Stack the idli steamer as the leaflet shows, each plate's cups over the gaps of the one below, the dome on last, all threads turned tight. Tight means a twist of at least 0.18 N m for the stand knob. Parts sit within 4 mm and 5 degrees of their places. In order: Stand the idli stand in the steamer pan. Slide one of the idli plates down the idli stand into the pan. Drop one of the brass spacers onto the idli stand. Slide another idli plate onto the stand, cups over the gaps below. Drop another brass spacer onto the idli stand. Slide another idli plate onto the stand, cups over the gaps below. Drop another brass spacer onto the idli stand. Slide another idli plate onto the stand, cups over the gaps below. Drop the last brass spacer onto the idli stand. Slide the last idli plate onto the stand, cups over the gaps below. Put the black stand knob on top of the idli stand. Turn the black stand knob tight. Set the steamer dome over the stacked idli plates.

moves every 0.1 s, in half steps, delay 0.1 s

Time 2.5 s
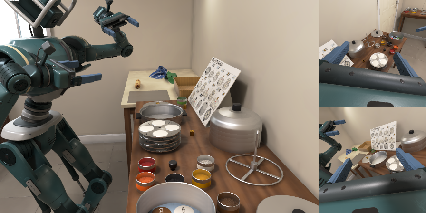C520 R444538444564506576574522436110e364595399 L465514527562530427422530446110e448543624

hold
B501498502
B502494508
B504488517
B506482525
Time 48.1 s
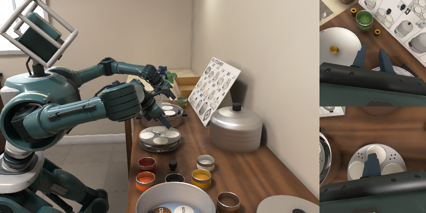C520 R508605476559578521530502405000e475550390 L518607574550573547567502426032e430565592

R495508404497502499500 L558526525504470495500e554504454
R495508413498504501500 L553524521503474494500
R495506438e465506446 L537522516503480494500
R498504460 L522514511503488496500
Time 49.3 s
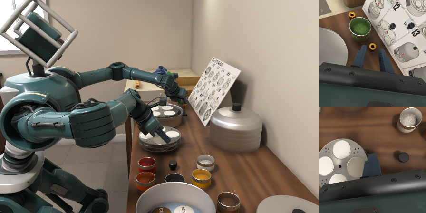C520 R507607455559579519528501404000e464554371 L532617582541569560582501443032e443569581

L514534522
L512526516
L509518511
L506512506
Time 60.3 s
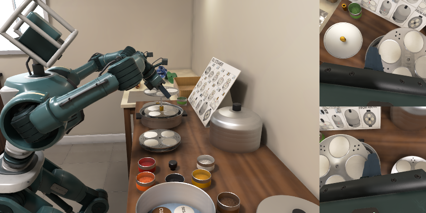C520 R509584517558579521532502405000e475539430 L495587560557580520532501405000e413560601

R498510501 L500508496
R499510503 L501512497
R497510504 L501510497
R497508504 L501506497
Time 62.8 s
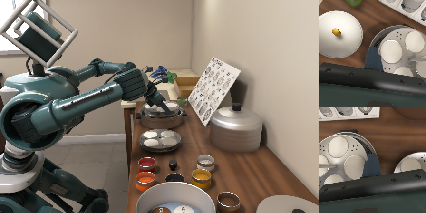C520 R509603516558579522533502406000e478548430 L494605561557579520531501405000e410567603

R502480492 L499482503
R506470478500502500500 L498466501499502498500
R511468462501504502500 L501456497500506496500e493480499
R518480435500508504500e498486444 L502454487501514490500
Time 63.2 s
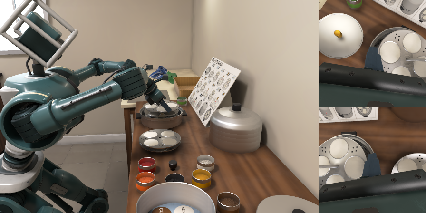C520 R510598512558579521532502405000e478545425 L494600561558579519530500405000e409565604

R524496413500512509510e498492428 L506456474502522487500
R526504403500512509508 L507460468501526486500
R528508395499514510511 L509460463501528486500
R528508395499514510500 L507462464503526485500
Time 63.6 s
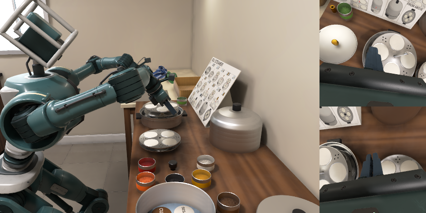C520 R516597493555582517524504403007e478545407 L495590555568573509514499401000e407563604

R528510395501514511505 L508466466503526485500
R527510398501514511500 L506476474500520488500
R528508395499516510505e478510428 L505484484499512494500
R527508398499516510500e474508434 L501492493500506496500
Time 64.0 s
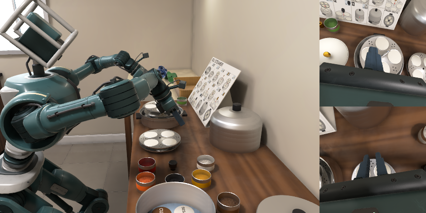C520 R522599470550586512513506401020e474548390 L497584549575566497497500400000e406563604

R529508397500514509506e473514435
R527510398500514509500e473520440 L500500500500500500500
R527510393499514510505e471518445
R525508397499514510500e471514452
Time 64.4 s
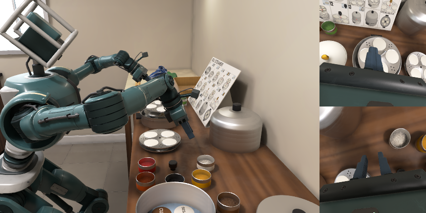C520 R529601447545589507501507400031e468552376 L497583548576565496495500400000e406563604

R522506396500514509500e470514455
R518508393500514509500
R514510394500516509500
R514508394500516509500
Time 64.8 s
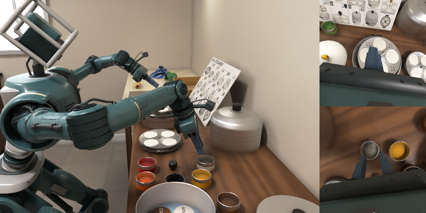C520 R534603423539592502490507401032e461556366 L497583548576565496495500400000e406563604

R513508396499514510500
R515508395499514510500
R515508395500514509500
R514508394500514509500e485504485
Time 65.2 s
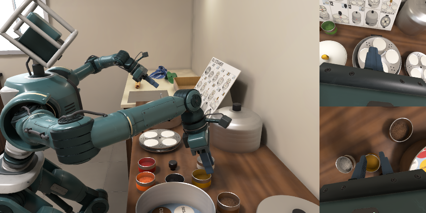C520 R537604400532595498478506403032e456559360 L497583548576565496495500400000e406563604

R511508393500514509500e491498491
R512506395500514509500e498504497
R515508395499514510500e507504505
R515508400499514510500e513502511
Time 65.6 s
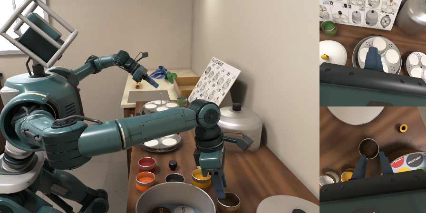C520 R540606379525597496469505405032e455560359 L497583548576565496495500400000e406564604

R511506409499512507500
R506506430500510504500
R507504455500506504500
R504500479499504503500
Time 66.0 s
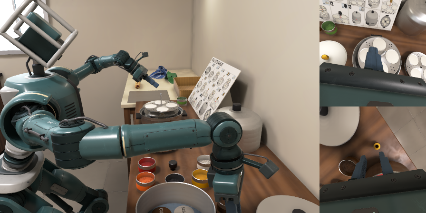C520 R543608358518598495460503409032e459561362 L497583548576565496495500400000e406563604

hold
hold
hold
R503512501
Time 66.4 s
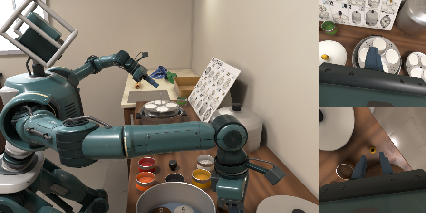C520 R543608356517598494458502409032e459561363 L497583548576565496495500400000e406563604

R503524498
R505540497
R508550498
R508548498
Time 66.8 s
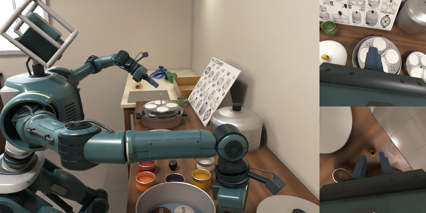C520 R544616356517598494458502409032e460564363 L497583548576565496495500400000e406563604

R505536497
R503524498
R502514499
R502506499
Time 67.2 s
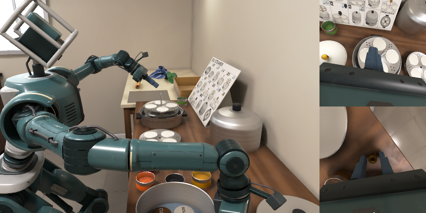C520 R545622356517598494458502409032e461566364 L497583548576565496495500400000e406563604

hold
hold
R500500500498500501480
R498500501
hold
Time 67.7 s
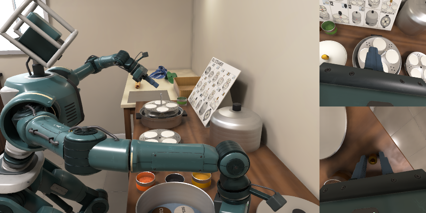C520 R546622356517598494458501409023e461566364 L497583548576565496495500400000e406563604

R499500498
hold
R500498500500498500492
R500486504
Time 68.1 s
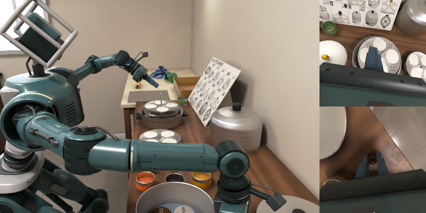C520 R545622355517598494459501409019e461566364 L497583548576565496495500400000e406563604

R497472511500498500500
R492460530500494500500
R485452552500488500500
R481452573500484500500
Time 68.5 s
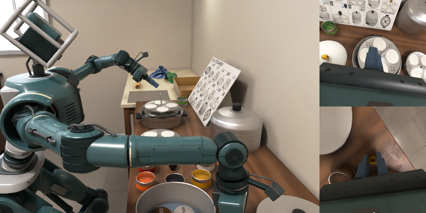C520 R544616360518598494462501407019e459563362 L497583548576565496495500400000e406563604

R478458588500480500500
R475460594501478502500
R475460594501478502500e497480502
R475462594501478502500e502476508
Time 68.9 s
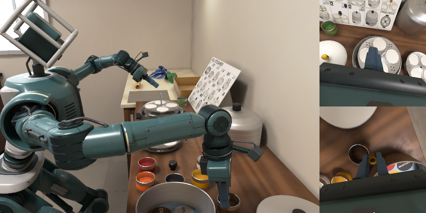C520 R539606379518598497477501403019e457559361 L497583548576565496495500400000e406563604

R477462593500480500500
R476460596500480500500
R475460594501478502500
R475462594501478502500
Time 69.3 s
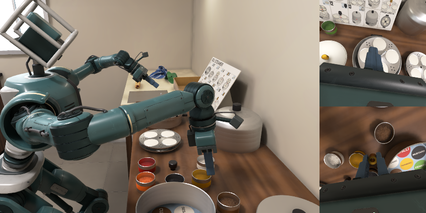C520 R533597400519598499493500400019e459555364 L497583548576565496495500400000e406563604

R477462593502478499500
R477462593502478499500e518472531
R476462592501480502500e518468536
R475462594501480502500
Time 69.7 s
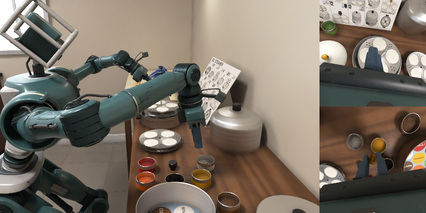C520 R527589421519598503510501401019e463549371 L497583548576565496495500400000e406564604

R475460594500478500500
R477462593500478500500
R477462593500478500500
R474468593500480500500
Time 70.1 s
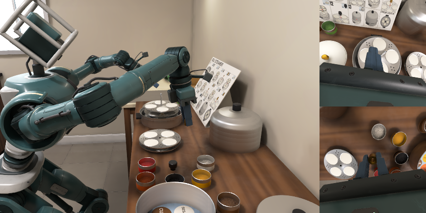C520 R521580442518598505526501404019e468543383 L497583548576565496495500400000e406563604

R472474594500480500500
R471488595501478502500e516480557
R470502597501478502500e514484558
R468508598502478499500
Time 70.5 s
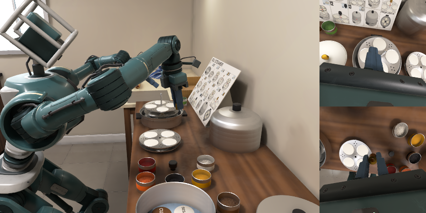C520 R514576463516598508542501409019e472539396 L497583548576565496495500400000e406563604

R467512597502478499500
R465514597500480500500
R467514597500480500500
R468512594500480500500
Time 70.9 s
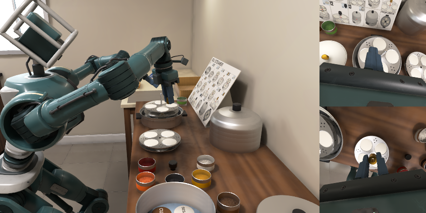C520 R506579485514598510556501417019e475538411 L497583548576565496495500400000e406563604

R470510586502480499500
R477508566503486501500
R486506540501492502500
R492504518500496500500
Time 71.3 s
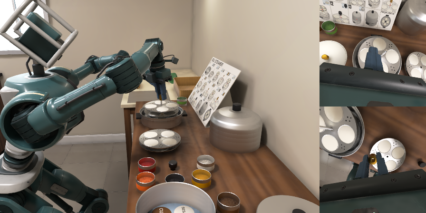C520 R501581501512598513566502425019e476539423 L497583548576565496495500400000e406563604

R498500505
hold
hold
hold
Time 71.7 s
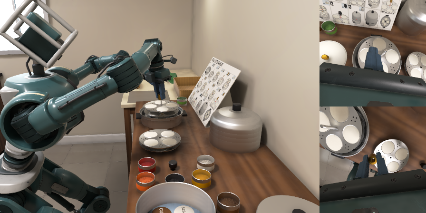C520 R500581503512598513567501426019e475539424 L497583548576565496495500400000e406563604

B500503499
B501508497
B501513495
B501518493
B502523492
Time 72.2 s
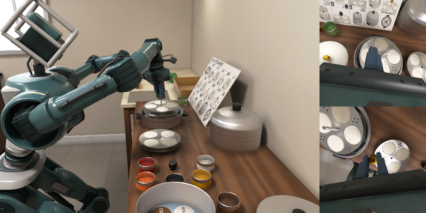C520 R500581505513598513566501425019e474539428 L497583551576565496494500400000e407563609

B502526490
B502529489
R499500498 B502532488
B503535487
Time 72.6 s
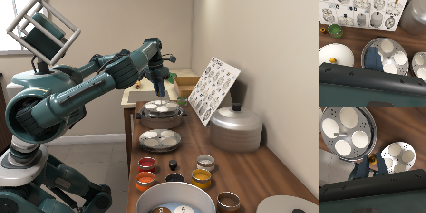C520 R500581512513598512564501423019e472539435 L498583558576565493491500400000e409563618

B503535487
B503535487
B503535487
B503534487
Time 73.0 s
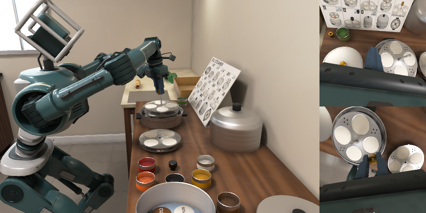C520 R499581525514598512560501420019e468539450 L500583570576565490487500401000e415563636

B503532488
B502528489
B502525490
B502521492
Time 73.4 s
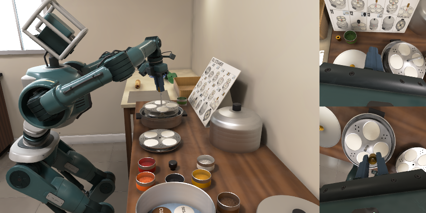C520 R500581533514598511558501418019e466539458 L502583579575565487484500401000e418563645

B501517494
B501511496
B500506498
hold
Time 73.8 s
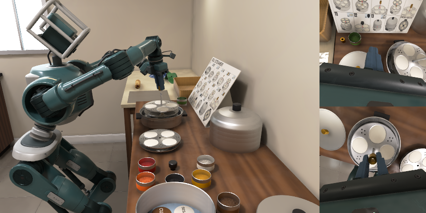C520 R500581539514598511556501417019e465539464 L504583584575565486482500402000e421563652

hold
hold
hold
hold
